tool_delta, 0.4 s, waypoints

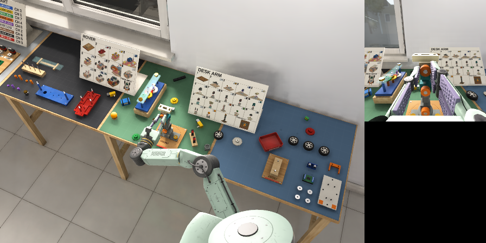R -157 1425 1021, 40 0 91, 91 1 -40, 24. Base. Camera 1669, -3 82 57, 100 3 0

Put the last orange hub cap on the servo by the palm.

R499501505500500500490 B500500500
